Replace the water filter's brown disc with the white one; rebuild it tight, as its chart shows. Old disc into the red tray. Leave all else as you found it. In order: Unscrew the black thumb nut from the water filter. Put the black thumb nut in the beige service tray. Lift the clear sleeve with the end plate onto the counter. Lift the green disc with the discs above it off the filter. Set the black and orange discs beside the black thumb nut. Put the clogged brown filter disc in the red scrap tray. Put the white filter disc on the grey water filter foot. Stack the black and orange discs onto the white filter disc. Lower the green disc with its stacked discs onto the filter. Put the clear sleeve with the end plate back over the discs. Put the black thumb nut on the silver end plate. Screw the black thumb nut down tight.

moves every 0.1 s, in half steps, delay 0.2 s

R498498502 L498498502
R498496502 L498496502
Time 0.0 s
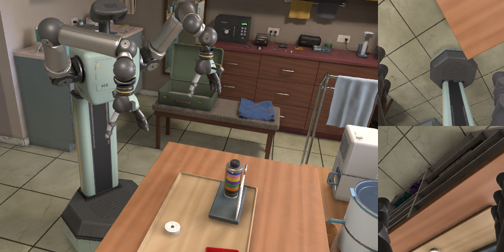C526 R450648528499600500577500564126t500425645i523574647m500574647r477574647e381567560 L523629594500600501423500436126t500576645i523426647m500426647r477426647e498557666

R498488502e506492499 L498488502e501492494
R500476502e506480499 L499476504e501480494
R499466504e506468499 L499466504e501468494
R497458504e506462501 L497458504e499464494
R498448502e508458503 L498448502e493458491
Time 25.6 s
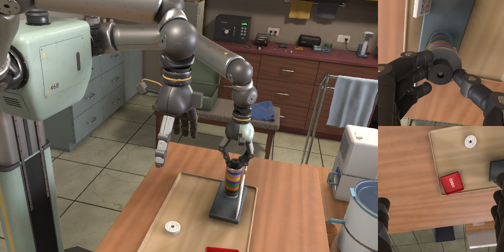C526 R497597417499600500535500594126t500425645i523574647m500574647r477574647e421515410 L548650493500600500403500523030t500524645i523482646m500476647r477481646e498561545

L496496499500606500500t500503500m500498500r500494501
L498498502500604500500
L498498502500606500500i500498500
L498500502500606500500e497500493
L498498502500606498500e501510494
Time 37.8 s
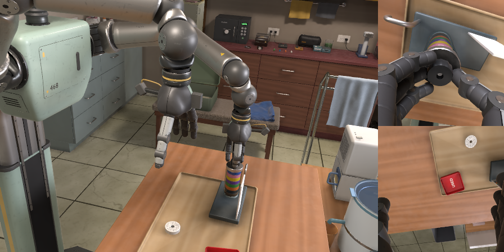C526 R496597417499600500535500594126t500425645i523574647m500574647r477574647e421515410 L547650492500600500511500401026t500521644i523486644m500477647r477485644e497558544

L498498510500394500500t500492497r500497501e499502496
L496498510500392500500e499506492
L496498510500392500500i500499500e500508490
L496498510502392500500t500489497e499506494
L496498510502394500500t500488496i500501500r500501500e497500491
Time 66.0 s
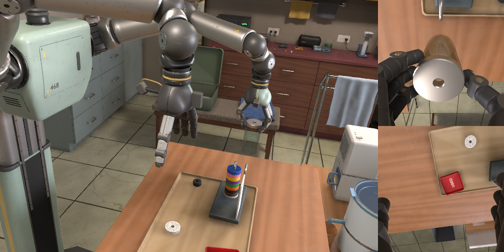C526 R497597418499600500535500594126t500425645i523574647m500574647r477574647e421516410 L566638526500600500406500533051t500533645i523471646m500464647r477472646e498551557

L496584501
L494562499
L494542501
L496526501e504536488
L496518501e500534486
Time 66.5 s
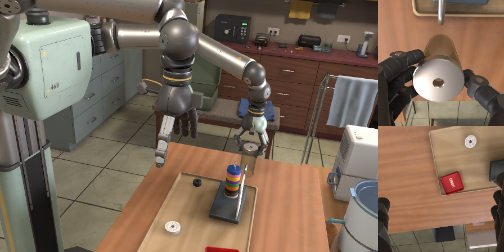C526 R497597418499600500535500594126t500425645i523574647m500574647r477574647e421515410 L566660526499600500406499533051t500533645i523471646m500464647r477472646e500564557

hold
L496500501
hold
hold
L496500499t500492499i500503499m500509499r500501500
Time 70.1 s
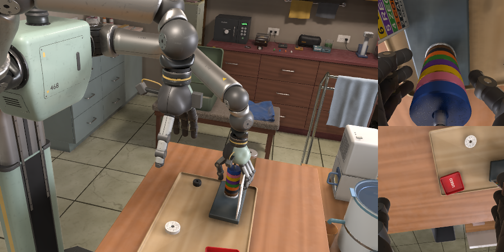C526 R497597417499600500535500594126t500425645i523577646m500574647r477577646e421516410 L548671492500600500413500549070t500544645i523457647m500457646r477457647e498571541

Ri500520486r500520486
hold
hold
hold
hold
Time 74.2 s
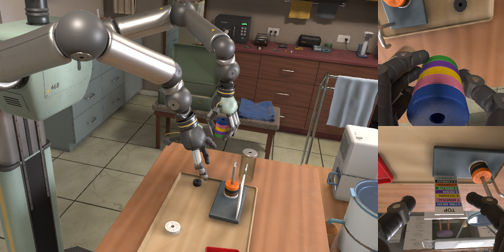C526 R521645470541591497512498599063t500459645i523601631m500539646r477601631e448540425 L536642527500600500413500549041t500528645i523477646m500470647r477479645e495547585

R528564565497490481500 L468500584
R525556557499492484500e525574536 L475500569
R518542541498494488500e516564525 L480500547
R510528526499496492500e510550514 L485498530
R504510511e504528503 L492498513
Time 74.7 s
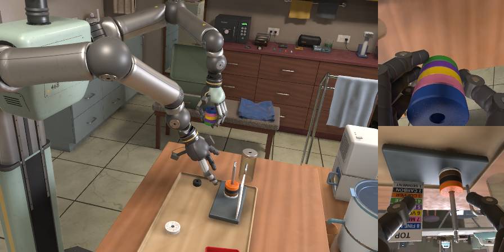C526 R530663489556583499503499600063t500459645i523601631m500539646r477601631e457557439 L528643552500600499413500549041t500528645i523477646m500470647r477479645e486549608

hold
hold
hold
L496496499
hold
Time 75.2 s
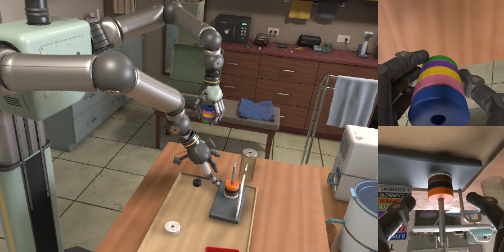C526 R532667493559581499501500600063t500459645i523601631m500539646r477601631e458563440 L527643556499600500413500549041t500528645i523477646m500470647r477479645e484550612

R496496497 L496496497
R494496497 L497496495
hold
L496496497
L496496499
hold
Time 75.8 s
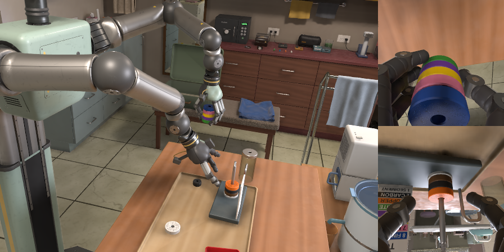C526 R532667493558581499501500600063t500459645i523601631m500539646r477601631e458563440 L526643556499600500413500549041t500528645i523477646m500470647r477479645e484550611

R504502499
R519508497
R525520496
R523532498e505548507
R527534498e503558505
R537528498e503558507
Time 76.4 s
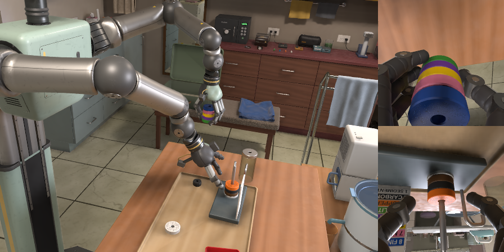C526 R537672492558581499501500600063t500459645i523601631m500539646r477601631e459569442 L526643556499600500413500549041t500528645i523477646m500470647r477479645e484550612

R539520498e501546516
R535516497e501536520
R523510498e501522520
hold
R498498500
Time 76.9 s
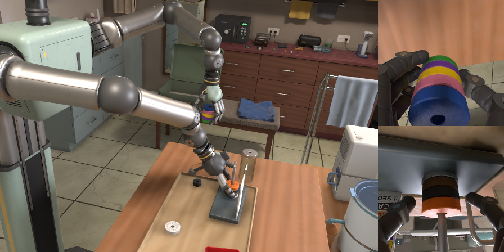C526 R546678492558581499501500600063t500459645i523601631m500539646r477601631e459579444 L526643556499600500413500549041t500528645i523477646m500470647r477479645e484550612

hold
hold
R496500497t500503500i500502498m500497500r500502498
Rt500505500m500495500
hold
Rt500505500m500495500
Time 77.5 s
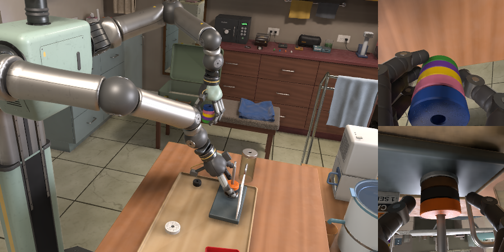C526 R546678492558581499501500600063t500459645i523600631m500539646r477601631e459580445 L526643556499600500413500549041t500528645i523477646m500470647r477479645e484550612

Rt500505500m500495500
Rt500505500m500495500
Rt500505500m500495500
Rt500505500m500495500
Rt500505500m500495500
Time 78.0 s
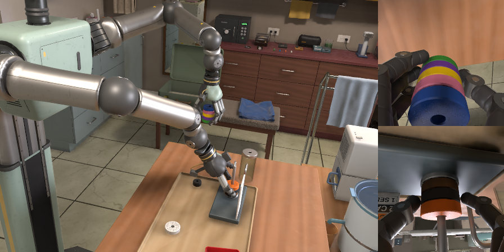C526 R546678492558581499501500600047t500466645i523600632m500531647r477600632e459580445 L526643556499600500413500549041t500528645i523477646m500470647r477479645e484550612

Rt500501500m500499500
R496486499t500507498i500501499m500489497r500501499
R496472499t500513496i500498502m500479493r500498502
R496456497t500517495i500495504m500473491r500495504
R496440497i500494505r500494505
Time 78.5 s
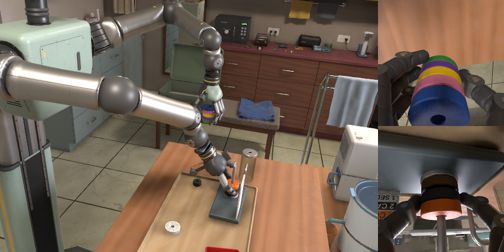C526 R546677492558581499501500600042t500469645i523599632m500528646r477599632e459579445 L526643556499600500413500549041t500528645i523477646m500470647r477479645e484550612

R496430499t500517495i500493505m500474491r500493505
R496424499i500494504r500494504
R496424499e496452497 Li500502500m500512497
R496424499i500495503r500495503
R496424499i500495503r500494503
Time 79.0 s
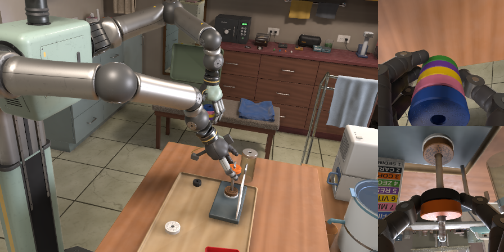C526 R546660492559581500501500600040t500470645i523590639m500527646r477590639e459569441 L526643556499600500413500549041t500528645i523477646m500470647r477479645e484550612

R494424499i500495503 L496496499500500498500
R489438502500498500500i500496502r500495503
R483454507500496500500i500497502r500495503
R471480514500494500500
R460502522500490500500i500498501r500498501e499492496
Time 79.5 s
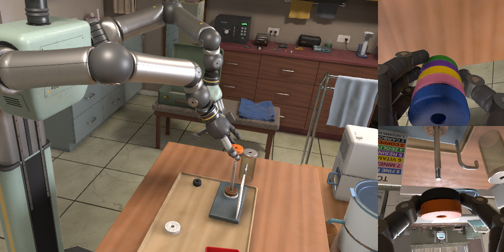C526 R545641493559581500500500600040t500470645i523584643m500527646r477582643e457556439 L526643556500600500413500549041t500528645i523477646m500470647r477479645e483550612

R449522528500488500500i500499500e501502496
R437536537500486500500e501512494
R431548542500482500500i500499500e503518496
R426552543500480500500i500498501
R431564542500482500500
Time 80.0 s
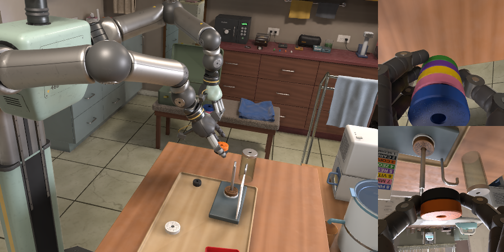C526 R533646501558581506489500599040t500470645i523582644m500527646r477580645e456556437 L526643556500600500413500549041t500528645i523477646m500470647r477479645e484550612

R440574535500486500500i500497501r500499500
R455584525500490500500 L498498498
R473586514500494500500e509554518
R487580506500496500500r500498500e506550515 Le503500496
R494566501e505546509
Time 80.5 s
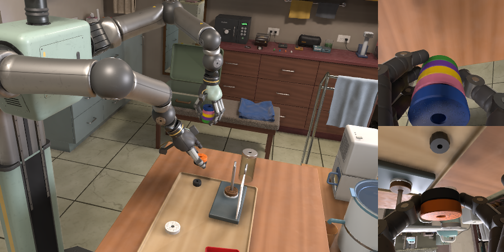C526 R518666510557581514476500597040t500470645i523578645m500527646r477579645e458566438 L526643556500600500413500549041t500528645i523477646m500470647r477479645e484550612

R496546497e503532507
R498528498
R498512498
hold
hold
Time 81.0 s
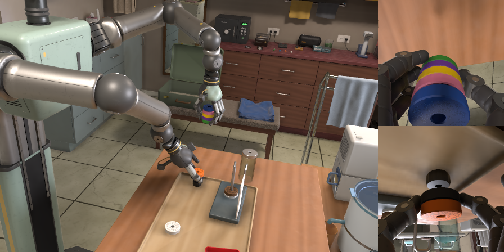C526 R517681511557581514475500597040t500470645i523578645m500527646r477577645e459576441 L526643556500600500413500549041t500528645i523477646m500470647r477479645e484550612

hold
Ri500510495r500509496
Rr500510495
Ri500510494r500510495
R496498499500500498500i500510494r500510494
Ri500509494r500510494
Ri500509493r500509493
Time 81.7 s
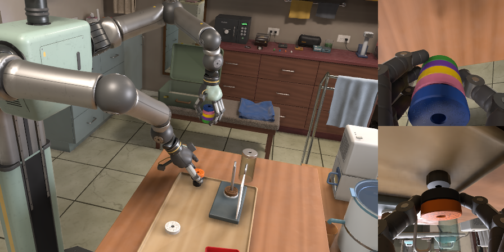C526 R517681511557581514475500597040t500470645i523588640m500527646r477587640e459576441 L526643556500600500413500549041t500528645i523477646m500470647r477479645e484550612

Ri500508493r500509493
Ri500508493r500508493
hold
hold
R496504497
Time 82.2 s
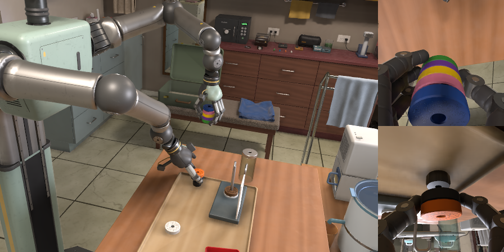C526 R517681511557581515475500597040t500470645i523601630m500527646r477601630e459576441 L526643556500600500413500549041t500528645i523477646m500470647r477479645e484550612

R497508495500500502500
R499510496
R498510498
R496506499
hold
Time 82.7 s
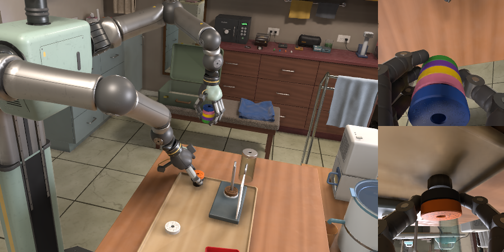C526 R517682510556581514475500597040t500470645i523603628m500527646r477603628e459578441 L526643556500600500413500549041t500528645i523477646m500470647r477479645e484550612

hold
R498500498t500509498m500487497
Rt500501500m500499500
R496500499t500499500m500501500
Rt500499500
Rt500499500
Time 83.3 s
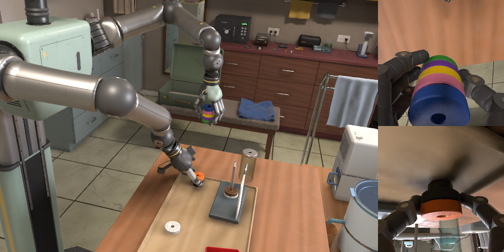C526 R517684510556581514475500597042t500469645i523603628m500529646r477603628e459579441 L526643556500600500413500549041t500528645i523477646m500470647r477479645e484550612

R498496500t500499500m500501500
R498482498t500495500m500505500
R498464498t500490500i500500501m500510500
R499442496500502500500r500500501e501462494
R504430490500504500500t500494500e497454491
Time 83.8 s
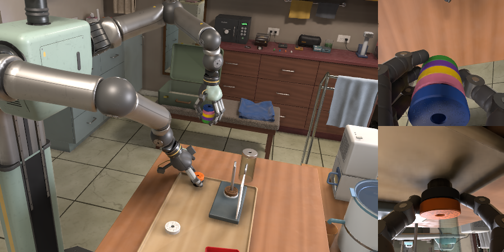C526 R517682510556581514475500597049t500466645i523603628m500532646r477603628e459576440 L526643556500600500413500549041t500528645i523477646m500470647r477479645e484550612

R520442477500508500500t500498500m500502500e500468490
R538464464500516500500e497486493
R555490446500522498500e501506496
R562512439500526498500e502522502
R558518444500524500500e505526507
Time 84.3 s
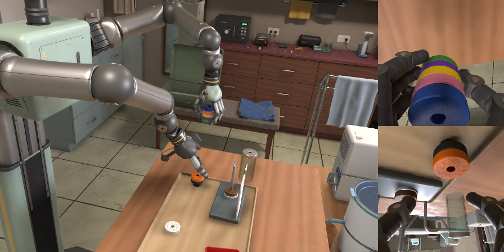C526 R522669506557581511482500598062t500459645i523603629m500539646r477603629e458569438 L526643556500600500413500549041t500528645i523477646m500470647r477479645e484550612

R546518455500518500500e502524511
R531526473500510498500e502528511
R522534487500506498500e503530521
R529526497e503528529
R536522500
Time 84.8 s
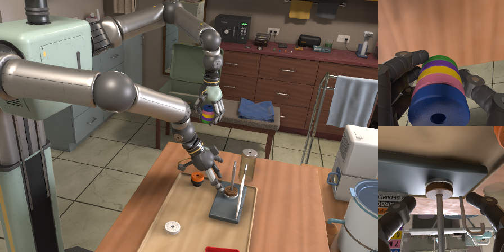C526 R536675493558581500500500600062t500459645i523603629m500539646r477603629e458575439 L526643556500600500413500549041t500528645i523477646m500470647r477479645e484550612

R535518497
R527512496
R514506498e498520512
Re498514502
R496498497
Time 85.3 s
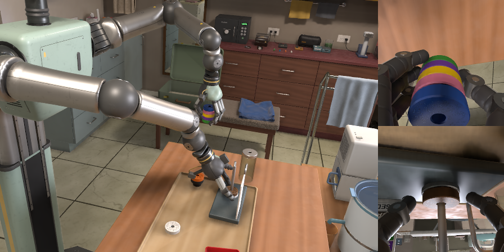C526 R546681492559581499501500600062t500459645i523603629m500539646r477603629e459582446 L526643556500600500413500549041t500528645i523477646m500470647r477479645e484550612

hold
Rt500502500m500498500
R496498501t500505500m500495500
hold
Rt500505500m500495500
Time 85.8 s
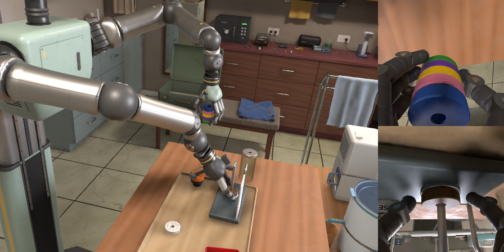C526 R546681492559581499501500600062t500459645i523603629m500539646r477603629e459583445 L526643556500600500413500549041t500528645i523477646m500470647r477479645e484550612

Rt500505500m500495500
Rt500505500m500495500
Rt500505500m500495500 Lt500491498
Rt500505500m500495500
Rt500500499m500495500
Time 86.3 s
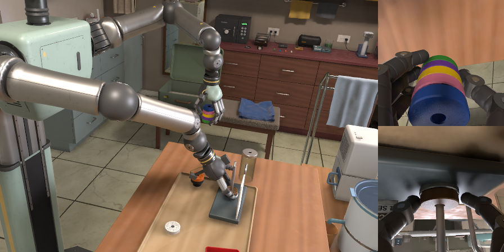C526 R546682492559581499501500600047t500466645i523603629m500531646r477603629e459583445 L526643556500600500413500549041t500528645i523477646m500470647r477479645e484550612

R496496499t500501500m500499500
Rt500512497i500498502m500483495r500498501
Rt500525492i500495504m500467486r500495504
R496494499t500533487i500493506m500456477r500494505
R496492499i500494505r500494505
R496490499i500494505m500456477r500494505
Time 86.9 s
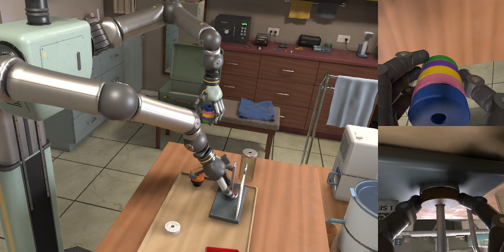C526 R546682492559581499501500600039t500470644i523599633m500527646r477599632e459583445 L526643556500600500413500549041t500528645i523477646m500470647r477479645e484550612

R496486499i500494505r500493505
R496484499i500494505r500493505
R496480499r500493504
R496478499r500494504
R496480499r500495503
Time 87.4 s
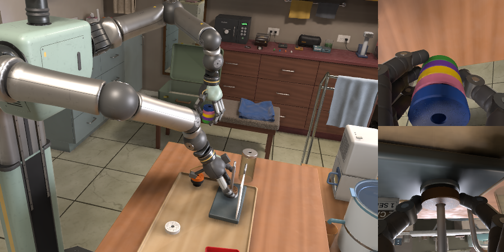C526 R546680492559581499501500600039t500470644i523590639m500527646r477589640e459582445 L526643556500600500413500549041t500528645i523477646m500470647r477479645e484550612

Rr500495503
Ri500501499r500498501
hold
R496490499r500499500
R496476499
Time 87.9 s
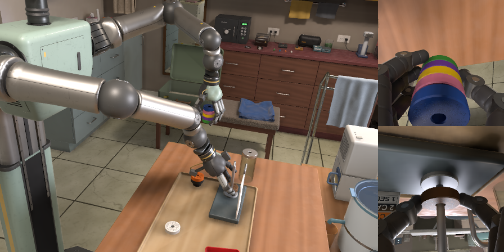C526 R546678492559581499501500600039t500470644i523586642m500527646r477583643e459581444 L526643556500600500413500549041t500528645i523477646m500470647r477479645e484550612

R494460499r500498501
R494442499r500497501
R494430499
R494424499e501452496
R494422499r500498501
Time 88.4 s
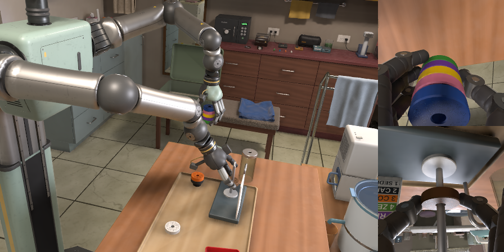C526 R546670492559581499501500600039t500470644i523584643m500527646r477580644e459577442 L527643556500600500413500549041t500528645i523477646m500470647r477479645e484550612

R494420499
R494422499
R494422499
R493422495500502500500
R490438476502508502500
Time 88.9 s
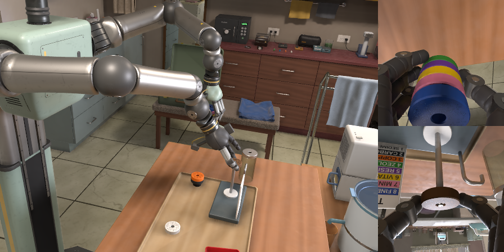C526 R546650492559581499501500600039t500470644i523584643m500527646r477578645e458565440 L527643556500600500413500549041t500528645i523477646m500470647r477479645e484550612

R485464453501514504500e494480485
R483486426503522507500e492490472
R482496408503530507500e491496466
R480498400503534507500e490498464
R478496399503532509500e490502464
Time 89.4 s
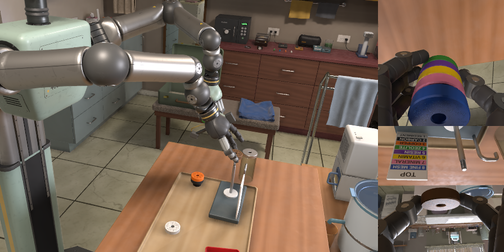C526 R543639477555583491518498598039t500470644i523584643m500527646r477578645e455556431 L526643556500600500413500549041t500528645i523477646m500470647r477479645e484550612

R477496401505532509500e489500466
R479496401505534507500e489500468
R480496398503534507500e489502470
R480496400503534509500e488502474
R478496397503534509500e488504474
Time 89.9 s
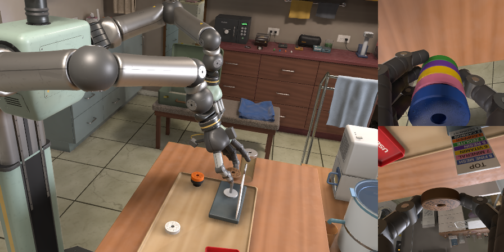C526 R538638452546587480545497589039t500470644i523584643m500527646r477578645e452555422 L526643556500600500413500549041t500528645i523477646m500470647r477479645e484550612

R478496397503534507500e490508474
R480508400503532507500e493510481
R482524408503530507500
R485550431503524507500
R488576451501516504500
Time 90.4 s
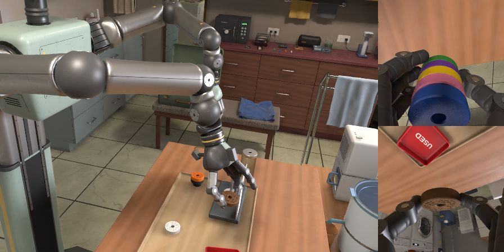C526 R533640425531590470570499571039t500470644i523584643m500527646r477578645e448556414 L526643556500600500413500549041t500528645i523477646m500470647r477479645e484550612

R494592477
R497600491500502500500
R498596498
R496586499e511552518 Le505500493
R496564499e507540517 Le505502493
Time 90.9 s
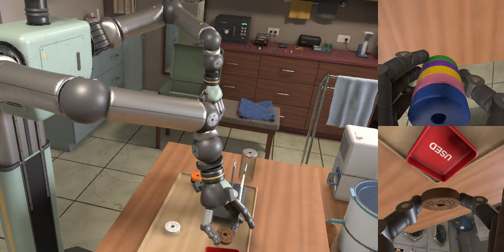C526 R532663416525592469577501563039t500470644i523584643m500527646r477578645e449569413 L526643556500600500413500549041t500528645i523477646m500470647r477479645e484550612

R496540499e506526513
R496520499 Le503494492
R496504499500500498500
R496498499
R496498499
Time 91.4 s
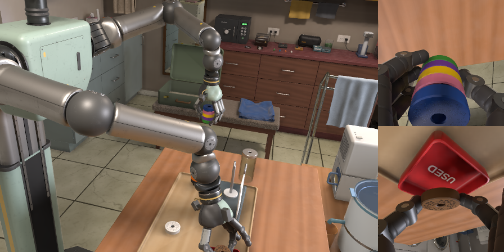C526 R532677416526591469577500564039t500470644i523584643m500527646r477578645e450578415 L526643556500600500413500549041t500528645i523477646m500470647r477479645e483550612

Ri500507496r500507496
Rr500517490
Ri500507495r500517490
Ri500507495r500516489
Rr500512490
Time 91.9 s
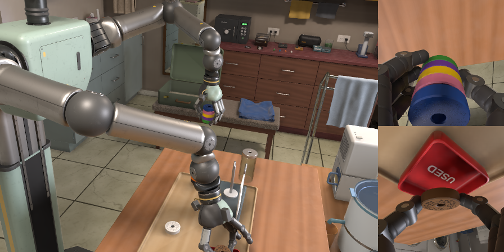C526 R532677416526591468577500564039t500470644i523588641m500527646r477588640e450578415 L526643556500600500413500549041t500528645i523477646m500470647r477479645e483550612

Ri500507495
Ri500506495r500505496
Ri500506495
hold
hold
R500510502
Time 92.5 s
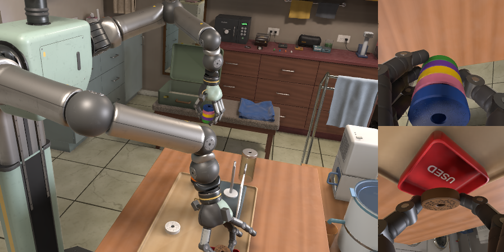C526 R532677416526591469577500564039t500470644i523593637m500527646r477604628e450578415 L526643556500600500413500549041t500528645i523477646m500470647r477479645e483550612

R501522504
R499530504
R498532500
R496526497
R496518499
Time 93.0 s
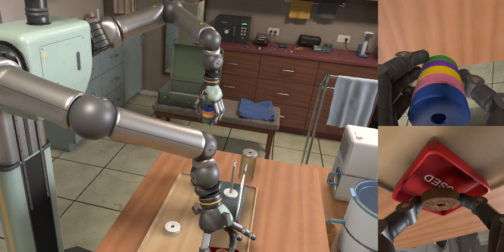C526 R532682417526591469577500564039t500470644i523593637m500527646r477604628e451581417 L526643556500600500413500549041t500528645i523477646m500470647r477479645e483550612

hold
R496500499
hold
hold
R498504498t500516496i500503497m500475492
R498506498t500501500i500501500m500499500
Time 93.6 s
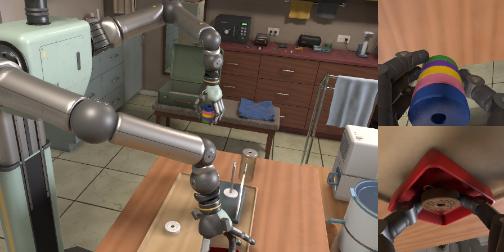C526 R532685417526591469577500564039t500470644i523593637m500527646r477604628e451584418 L526643556500600500413500549041t500528645i523477646m500470647r477479645e483550612

Rt500499500m500500501
Rt500499500m500500499
Rt500499500i500500501
R494502499t500499500i500501500m500500499
R494486499t500495500m500504500
